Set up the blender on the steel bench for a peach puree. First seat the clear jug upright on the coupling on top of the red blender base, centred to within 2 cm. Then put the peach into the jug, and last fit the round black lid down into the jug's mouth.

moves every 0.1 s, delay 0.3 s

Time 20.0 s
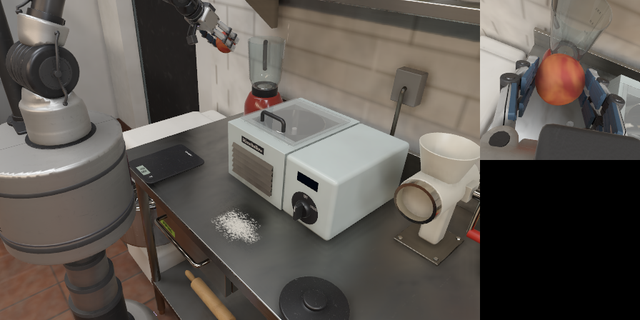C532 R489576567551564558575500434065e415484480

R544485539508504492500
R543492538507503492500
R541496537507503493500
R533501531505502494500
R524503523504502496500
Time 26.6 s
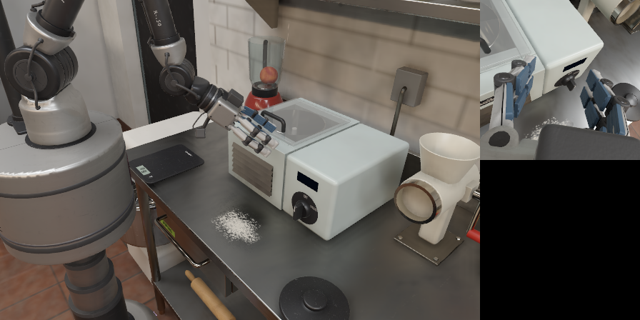C532 R518610449581559499498500400073e442492452

R502530442498513494500
R503531442498513495500
R503532443498512495500
R503534444498512496500
R503536446498511497500
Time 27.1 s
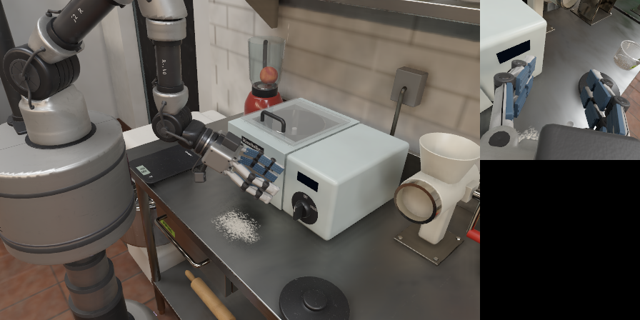C532 R520624418585547478475501403073e461512434

R505537448499510498500
R507538453499508499500
R510534464500506500500
R510528477500504501500
R507515489
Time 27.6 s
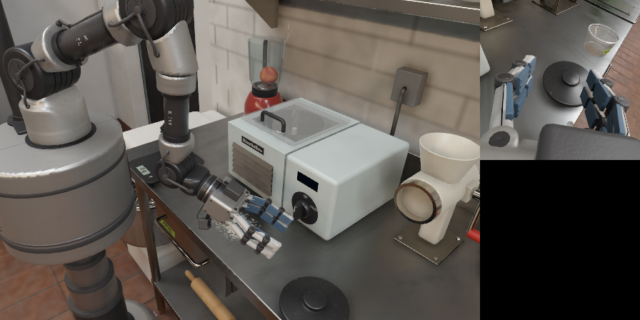C532 R522641393583542463459500409073e467532418

hold
hold
R500501500
hold
R505502497
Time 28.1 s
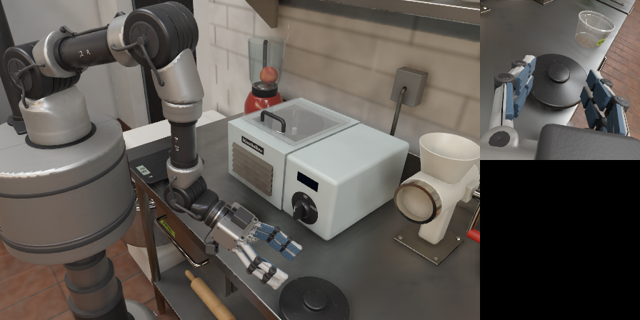C532 R525648387581542460456500410073e468539415

R513504492
R523510487
R530517483
R530520483500501500500
R523518487
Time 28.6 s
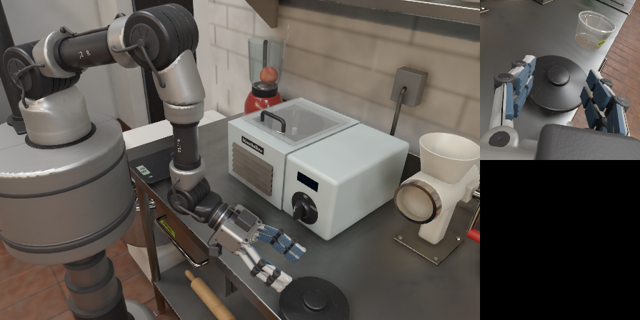C532 R528649385581542460456500410073e468540415

R515516492
R510514495
R506510497
R503505498
R500501500
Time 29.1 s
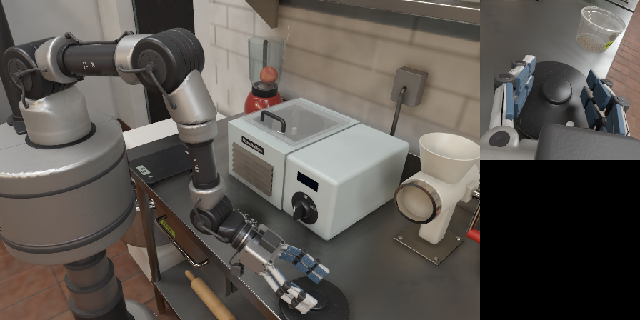C532 R540658379581542459455500411073e471550414

hold
R500500500500500500460
R501500500500500500460
R500500500500500500460
R500500500500500500460
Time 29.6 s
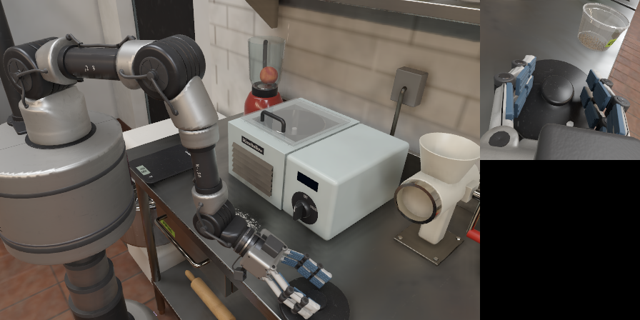C532 R541660379581542459455500411073e471553413

R500500500500500500460
R500500500500500500460
R500500500500500500490
R500500500500500500490
R500500500500500500490
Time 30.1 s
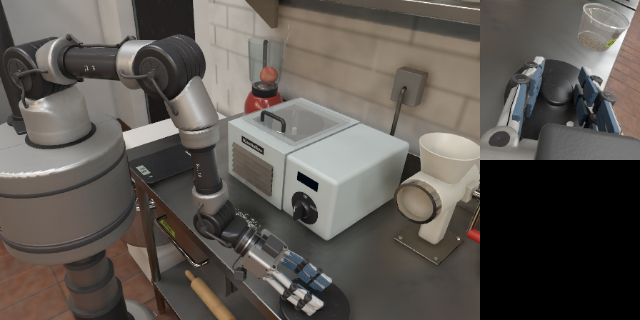C532 R541660378581542459455500411049e471553413

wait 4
R500492500
R500483500
R500476500
R500478500
R500486500
hold
